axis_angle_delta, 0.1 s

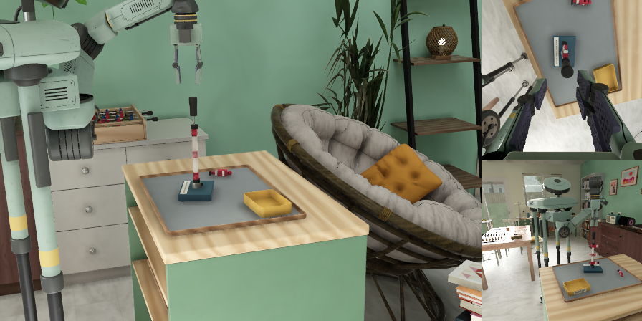R 584 16 358, 0 0 -100, 83 -56 0, 44. Base. Camera -270 -1560 615, 52 81 -27, 83 -55 -2

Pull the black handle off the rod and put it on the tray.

position: 0.7 -0.3 -0.7; rotation: 0.35 -0.29 -0.89 0.1
base: 0.0 0.0 0.0
